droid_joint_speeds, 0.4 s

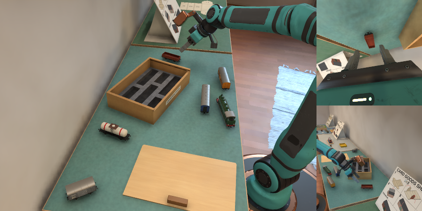R joints 50 -10 116 28 42 -47, 507 -417 93, 59 -21 -78, 33 94 0, 58. Camera 409 764 684, 15 -76 -63, -98 -20 1

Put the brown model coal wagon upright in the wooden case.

[-0.04, 0.08, 0.00, 0.02, -0.09, -0.01, 0.47]
